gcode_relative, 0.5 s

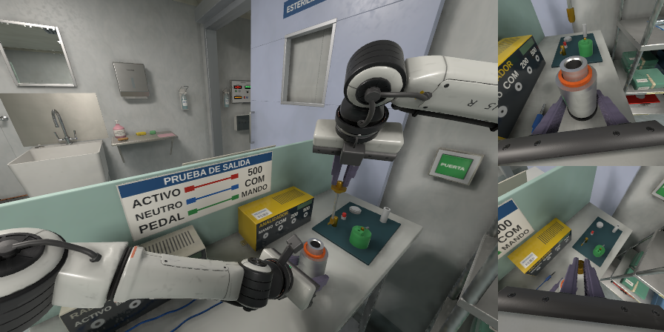R 471 -347 1175, 43 -38 -82, -65 -76 1, 13. L 453 -292 915, 33 -76 -56, -92 -40 0, 67. Base. Camera 159 -27 1368, 89 -27 -38, -29 -96 0

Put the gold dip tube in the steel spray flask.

T1 G91 G1 X-15.3 Y49.6 Z-22.2 A0.2 B0.2 C3.9 S9.0
T2 G91 G1 X0.0 Y0.0 Z0.0 A0.0 B0.0 C0.0 S59.4
